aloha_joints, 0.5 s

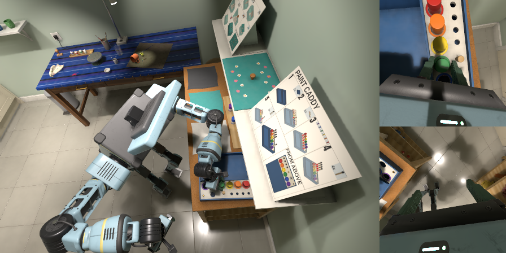R joints 8 131 37 105 126 -84 35, 469 -334 233, 0 0 -100, 0 -100 0, 110. L joints 118 10 -87 92 57 -95 89, 583 6 56, 45 11 -89, 18 -98 -3, 40. Torso joints 305. Base. Camera 672 -261 1127, -35 41 -84, 87 48 -12
[2.065, 0.178, -1.511, 1.597, 1.001, -1.655, 1.557, 0.37, 0.131, 2.284, 0.640, 1.836, 2.194, -1.467, 0.618, 1.00, 0.305, 0.000, 0.000, 0.000]

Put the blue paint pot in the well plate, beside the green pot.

[2.095, 0.185, -1.475, 1.636, 1.033, -1.706, 1.566, 0.37, 0.131, 2.284, 0.640, 1.836, 2.194, -1.467, 0.618, 1.00, 0.305, 0.000, 0.000, 0.000]
